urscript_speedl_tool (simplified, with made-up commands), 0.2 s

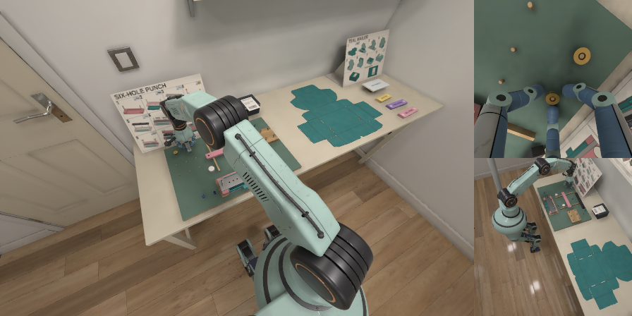R -255 655 514, -1 100 -1, -43 0 90, 32, tips 0 -24 146, 21 12 147, -20 11 147. Base. Head -26 56. Camera 1469, 0 83 56, 100 0 0

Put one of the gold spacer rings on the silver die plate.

speedl(in_tool([0.000, 0.000, 0.000, 0.00, 0.00, 0.00]), a=5)
rq_move(216)
set_thumb([0.000, 0.024, -0.002])
set_index([-0.026, -0.013, -0.001])
set_middle([0.029, -0.010, -0.002])
set_base([0.000, 0.000, 0.00])
set_head([0.00, 0.00])
